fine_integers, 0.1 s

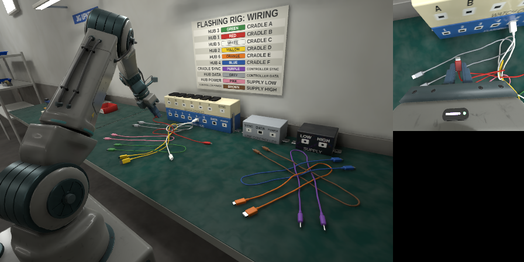R 612 362 71, 44 -3 -90, -6 -100 0, 15. Base. Camera 22 -413 382, 68 61 -40, 64 -77 -9
61191,36225,7099,30452,-842,7035,1471,0,0,0

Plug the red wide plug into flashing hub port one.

64762,38399,5477,30658,61,7138,0,7,0,1
